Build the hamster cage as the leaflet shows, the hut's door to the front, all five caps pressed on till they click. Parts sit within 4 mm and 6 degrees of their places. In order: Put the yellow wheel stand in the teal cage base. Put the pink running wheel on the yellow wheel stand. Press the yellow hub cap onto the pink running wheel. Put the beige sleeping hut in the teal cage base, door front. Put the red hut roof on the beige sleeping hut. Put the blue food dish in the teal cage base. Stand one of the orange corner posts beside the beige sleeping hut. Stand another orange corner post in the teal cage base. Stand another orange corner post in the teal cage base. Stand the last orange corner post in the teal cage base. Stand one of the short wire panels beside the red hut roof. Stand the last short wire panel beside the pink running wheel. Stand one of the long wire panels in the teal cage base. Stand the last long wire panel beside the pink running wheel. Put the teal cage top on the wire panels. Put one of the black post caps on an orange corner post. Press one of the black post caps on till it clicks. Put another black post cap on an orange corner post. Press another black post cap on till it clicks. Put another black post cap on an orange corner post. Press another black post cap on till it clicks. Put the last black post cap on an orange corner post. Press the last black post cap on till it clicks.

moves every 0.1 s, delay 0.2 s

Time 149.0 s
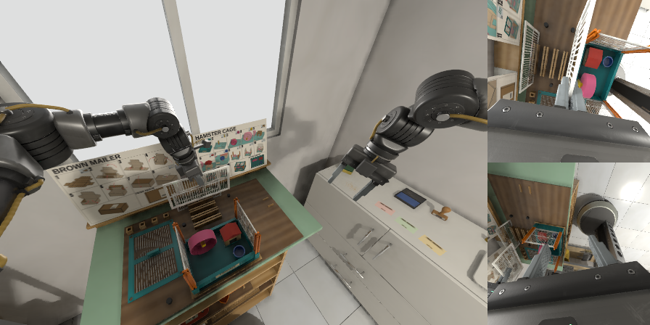C539 R575597335469595498572522434070e638528291 L460617359518598511547501412004e400539315

L533501439
L532505440498500501500
L531506440
L528506446498500501500e532496508
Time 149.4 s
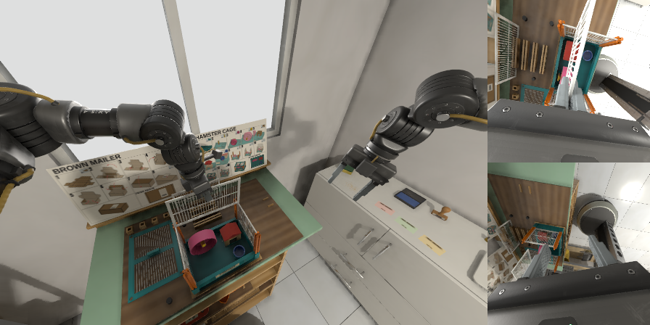C539 R575597335469595498572522434070e638528291 L472614337516598510548501412004e404532314

L524506454
L518505466
L511504479
L505502490
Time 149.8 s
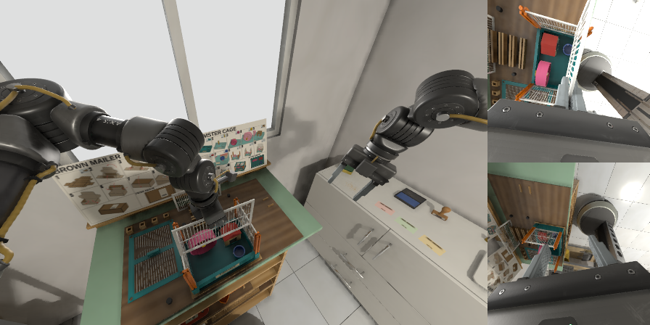C539 R575597335469595498572522434070e638528291 L483616316515598508548500412004e415531317

hold
hold
hold
hold
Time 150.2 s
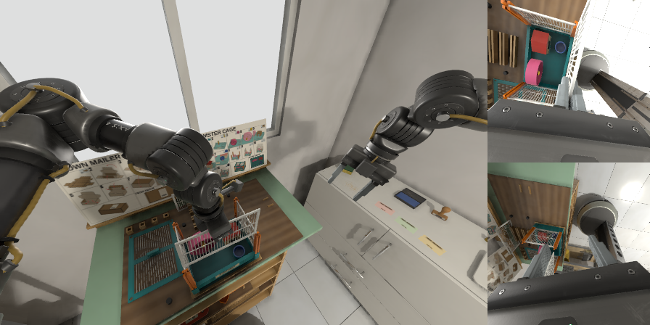C539 R575597335469595498572522434070e638528291 L486618311515599508548500412004e419532318

hold
L500504500
L499508501
L501509501500501500500
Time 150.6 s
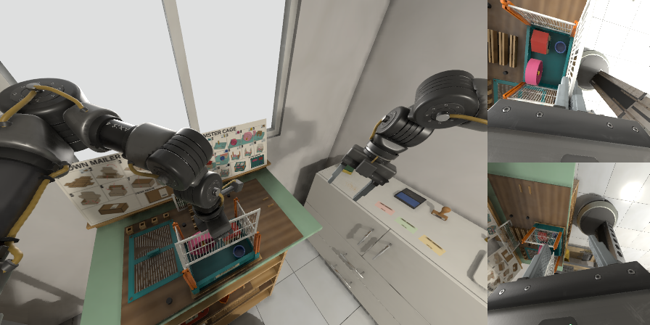C539 R575597335469595498572522434070e638528291 L486618311515599508548499412004e419532318

L503506502
L504503502
L504502502
L502503500501500499500
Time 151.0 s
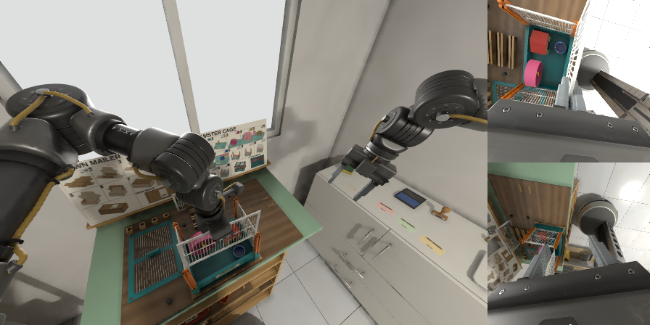C539 R575597335469595498572522434070e638528291 L487620311515599508547499412004e420534319

L499504499502500497500
L496505498503500496500
L494505498502500496500
L495505497502500497500
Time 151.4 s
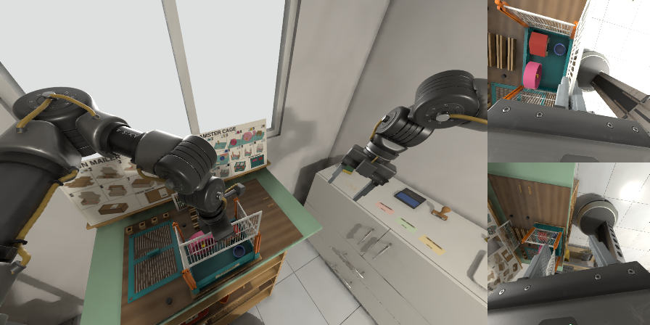C539 R574597335469595498572522434070e638528291 L488622312517598509547500412004e420536320

L496505498
L498506498
L499507500
L500508500
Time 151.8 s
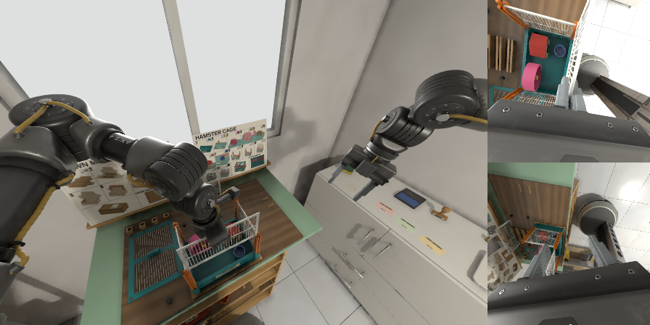C539 R575597335469595498572522434070e638528291 L486624311521597511547500412004e417539319

L500509500
hold
hold
L500500499
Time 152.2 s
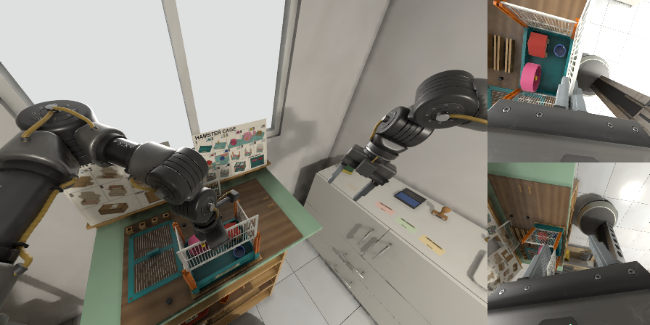C539 R575597335469595498572522434070e638528291 L486627311521597511547500412004e416542320

hold
hold
hold
L499511500
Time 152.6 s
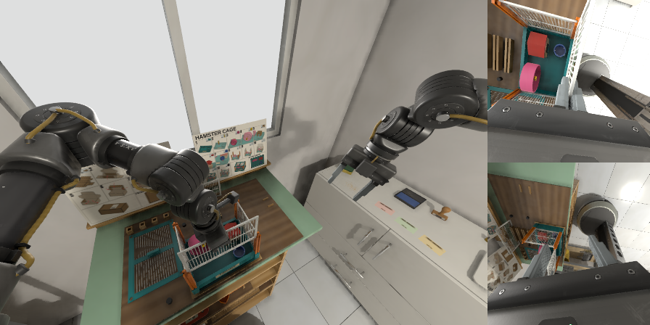C539 R575597335469595498572522434070e638528291 L486628311521597511547500412004e416542320

L499523500
L500537500
L500543500e502537503
L500546500e501540502
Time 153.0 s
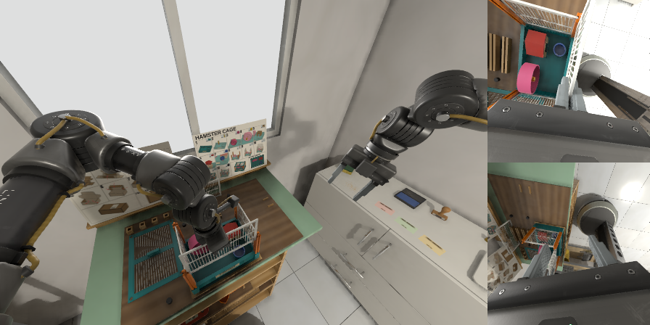C539 R575597335469595498572522434070e638528291 L486633311521597511547500412004e416546321

L499543500e499537500
L499537499e498532499
L499528500
L500520500
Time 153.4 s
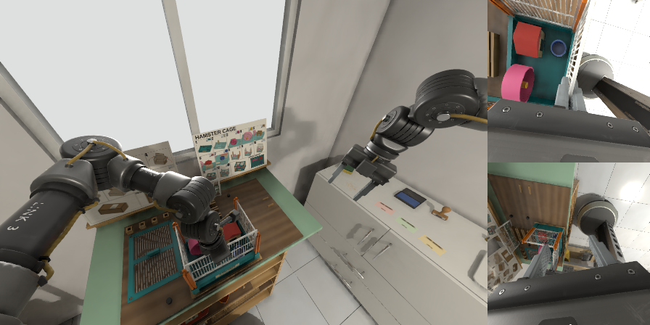C539 R575597335469595498572522434070e638528291 L486650311521597511547500412004e417561321

L500513500
L500507500
hold
L499500500500500500500
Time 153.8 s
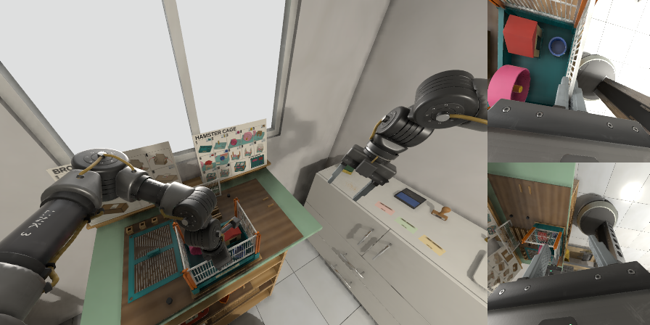C539 R575597335469595498572522434070e638528291 L486658311521597511547500412004e417569321

hold
hold
L500500500500500500516
hold
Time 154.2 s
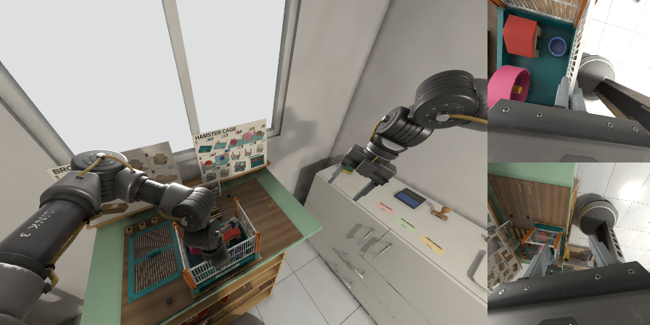C539 R575597335469595498572522434070e638528291 L486658311522597511547500412004e416570320

hold
hold
hold
hold
hold
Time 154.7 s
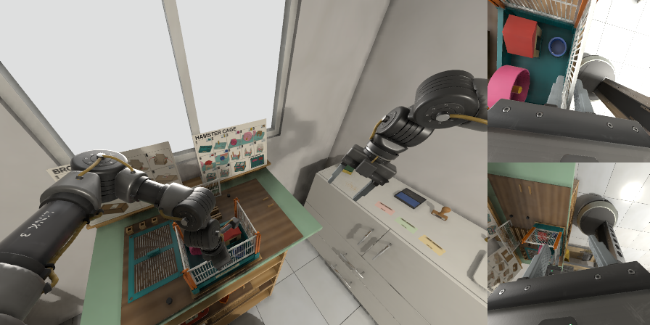C539 R575597335469595498572522434070e638528291 L486658311522597511547500412020e416570320

hold
L500490499
L500479499
L500464500
L499456502500500500506
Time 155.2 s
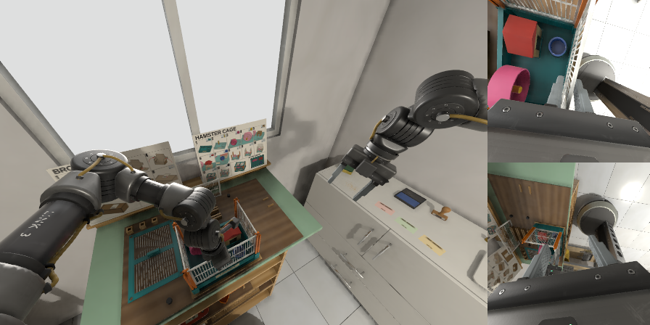C539 R575597335469595498572522434070e638528291 L486658311521597511547500412020e416569321

L494459510
L488471521501500499500
L479488535501500498500e463490490
L471498548501500497500e457499487
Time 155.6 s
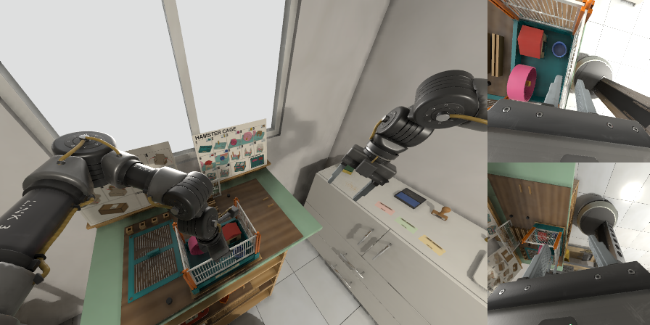C539 R574597335469595498572522434070e638528291 L485643312522597512547500412026e415556321

L466504556502500496500e455505484
L465505559502500496500
L464507559502500496500
L465503560503500496500
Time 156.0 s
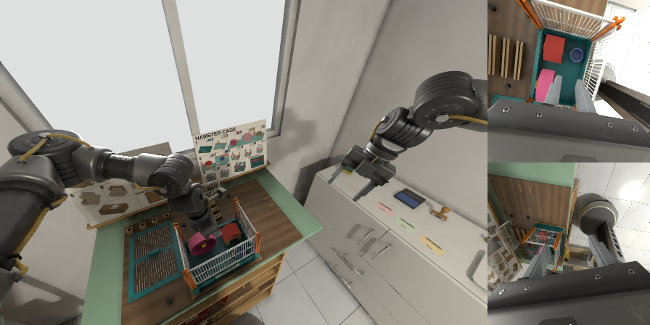C539 R574598335469595498572522434070e638528291 L476640328525596513547500412026e400555316

Re500500501 L465507559503500496500e482507491
Re500500501 L465509559503500496500e490507495
L465511559503500496500e497509498
L466514559503500495500e504512503
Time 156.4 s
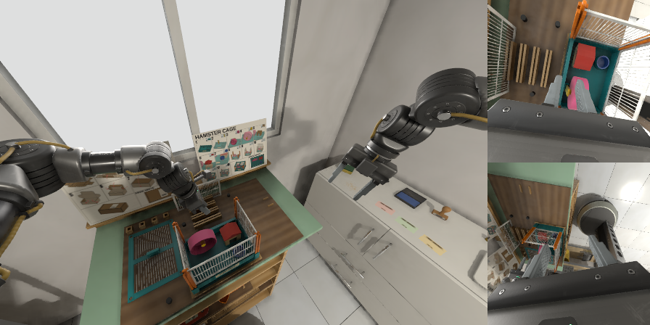C539 R575597335469595498572522434070e638528291 L462641351530594516547500412026e390557312

L466517558502500496500e514512506
L467518556503499496500
L471518551503499497500
L475518543502499497500
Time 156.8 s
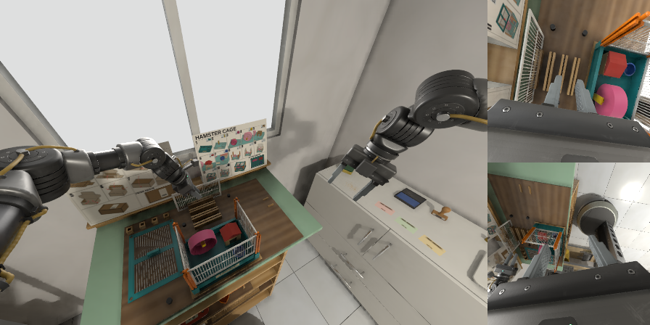C539 R575597335469595498572522434070e638528291 L448647373536592518546499411026e391561312

L484513531502500498500
L490509520
L496505509
hold
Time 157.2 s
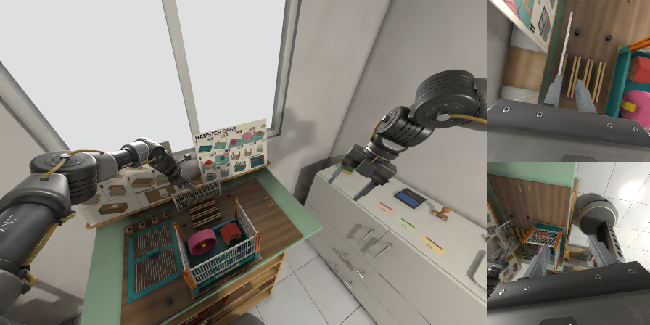C539 R575597335469595498572522434070e638528291 L438653390540589520547499411026e402568316

hold
hold
hold
L504508502
